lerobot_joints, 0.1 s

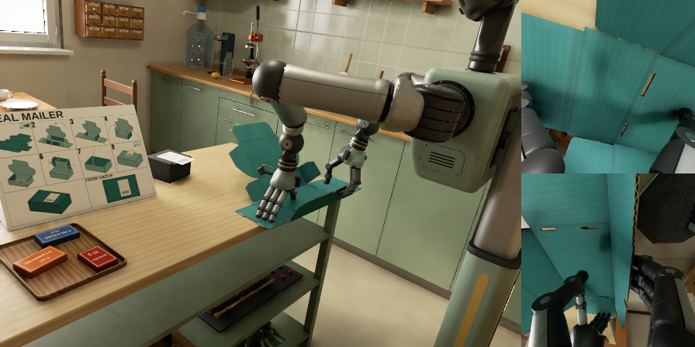R joints 88 36 -100 131 -69 -20 2, 399 -63 886, 17 24 -96, -99 3 -16, 56, tips 0 -39 144, 23 32 146, 0 35 147, -23 39 147. L joints 95 28 -118 105 -65 -3 -94, 479 146 818, 1 2 -100, 19 -98 -2, 126, tips 0 103 125, 23 -102 129, 0 -102 128, -23 -102 128. Torso joints 728. Base. Camera -185 1118 1380, 58 -74 -35, -75 -65 12
{"right_j1.pos": 87.7, "right_j2.pos": 36.0, "right_j3.pos": -100.2, "right_j4.pos": 131.1, "right_j5.pos": -68.7, "right_j6.pos": -19.6, "right_j7.pos": 1.9, "right_grip.pos": 44, "right_thumb_x.pos": 0.0, "right_thumb_y.pos": -39.2, "right_thumb_z.pos": 144.5, "right_index_x.pos": 23.0, "right_index_y.pos": 32.5, "right_index_z.pos": 146.5, "right_middle_x.pos": 0.0, "right_middle_y.pos": 34.6, "right_middle_z.pos": 146.7, "right_ring_x.pos": -23.0, "right_ring_y.pos": 38.7, "right_ring_z.pos": 146.7, "left_j1.pos": 94.9, "left_j2.pos": 28.4, "left_j3.pos": -118.4, "left_j4.pos": 105.2, "left_j5.pos": -64.6, "left_j6.pos": -3.5, "left_j7.pos": -93.7, "left_grip.pos": 100, "left_thumb_x.pos": 0.0, "left_thumb_y.pos": 102.6, "left_thumb_z.pos": 124.5, "left_index_x.pos": 23.0, "left_index_y.pos": -102.1, "left_index_z.pos": 128.7, "left_middle_x.pos": 0.0, "left_middle_y.pos": -102.3, "left_middle_z.pos": 128.5, "left_ring_x.pos": -23.0, "left_ring_y.pos": -102.4, "left_ring_z.pos": 128.4, "t1.pos": 728.4, "forward.pos": 0.0, "left.pos": 0.0, "turn_left.pos": 0.0}

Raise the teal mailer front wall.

{"right_j1.pos": 88.4, "right_j2.pos": 39.7, "right_j3.pos": -102.3, "right_j4.pos": 130.9, "right_j5.pos": -68.4, "right_j6.pos": -13.9, "right_j7.pos": -0.8, "right_grip.pos": 47, "right_thumb_x.pos": 0.0, "right_thumb_y.pos": -40.0, "right_thumb_z.pos": 144.5, "right_index_x.pos": 23.0, "right_index_y.pos": 36.5, "right_index_z.pos": 146.5, "right_middle_x.pos": 0.0, "right_middle_y.pos": 37.3, "right_middle_z.pos": 146.7, "right_ring_x.pos": -23.0, "right_ring_y.pos": 37.5, "right_ring_z.pos": 146.6, "left_j1.pos": 94.5, "left_j2.pos": 27.0, "left_j3.pos": -119.1, "left_j4.pos": 104.2, "left_j5.pos": -65.6, "left_j6.pos": -3.4, "left_j7.pos": -93.8, "left_grip.pos": 100, "left_thumb_x.pos": 0.0, "left_thumb_y.pos": 94.4, "left_thumb_z.pos": 131.4, "left_index_x.pos": 23.0, "left_index_y.pos": -102.2, "left_index_z.pos": 128.4, "left_middle_x.pos": 0.0, "left_middle_y.pos": -103.2, "left_middle_z.pos": 127.6, "left_ring_x.pos": -23.0, "left_ring_y.pos": -102.7, "left_ring_z.pos": 127.9, "t1.pos": 726.1, "forward.pos": -0.1, "left.pos": 0.0, "turn_left.pos": 0.0}
